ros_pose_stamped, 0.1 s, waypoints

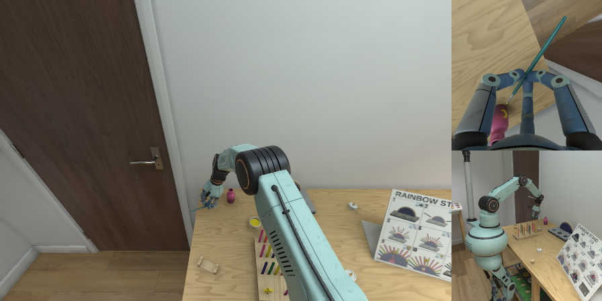R 622 117 74, 0 30 -96, 95 30 9, 4, tips 0 -12 147, 7 6 144, -6 6 145. Base. Head -15 35. Camera 54 187 787, 79 -22 -57, -27 -96 0
pose: {position: {x: 0.6216, y: 0.1174, z: 0.0738}, orientation: {x: -0.579, y: -0.802, z: -0.121, w: 0.088}}
gripper: {position: 0.0041}
thumb: {thumb_x: 0.0000, thumb_y: -0.0124, thumb_z: 0.1466}
index: {index_x: 0.0066, index_y: 0.0060, index_z: 0.1445}
middle: {middle_x: -0.0062, middle_y: 0.0062, middle_z: 0.1450}
base: {forward: 0.0000, left: 0.0000, turn_left: 0.000}
head: {pan: -0.270, tilt: 0.608}

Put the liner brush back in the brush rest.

pose: {position: {x: 0.5477, y: 0.1403, z: 0.0924}, orientation: {x: -0.240, y: -0.966, z: -0.092, w: 0.027}}
gripper: {position: 0.0000}
thumb: {thumb_x: 0.0000, thumb_y: -0.0040, thumb_z: 0.1429}
index: {index_x: 0.0013, index_y: 0.0008, index_z: 0.1409}
middle: {middle_x: -0.0008, middle_y: 0.0008, middle_z: 0.1412}
base: {forward: 0.0001, left: -0.0005, turn_left: 0.000}
